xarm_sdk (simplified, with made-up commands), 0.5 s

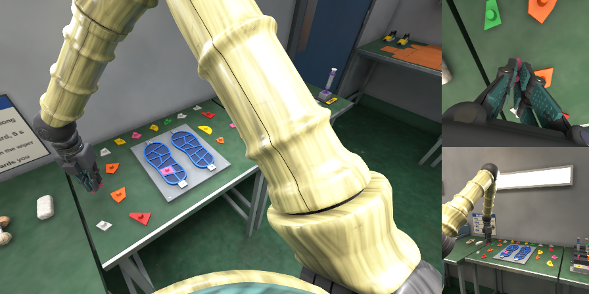R 699 70 927, 0 0 -100, -45 -90 0, 7. Base. Camera 118 -44 1482, 61 -40 -68, -54 -84 0
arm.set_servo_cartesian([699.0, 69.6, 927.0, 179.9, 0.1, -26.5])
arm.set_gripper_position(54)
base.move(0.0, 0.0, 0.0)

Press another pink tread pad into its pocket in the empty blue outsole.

arm.set_servo_cartesian([690.3, -53.2, 941.0, 180.3, 0.4, 25.4])
arm.set_gripper_position(0)
base.move(0.1, 0.0, 0.0)
